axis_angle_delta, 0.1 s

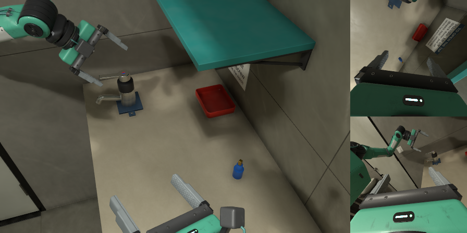R 427 -66 331, -5 100 -7, 94 2 -33, 110. L 542 355 293, 62 -20 -76, 78 13 61, 110. Base. Camera 330 -306 773, 37 59 -72, 84 -55 -1

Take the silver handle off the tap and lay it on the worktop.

right position: 0.0 0.0 0.0; rotation: 1.00 -0.06 -0.01 0.1
left position: -0.2 1.3 0.1; rotation: 0.70 -0.09 -0.71 11.3
base: 0.0 0.0 0.0
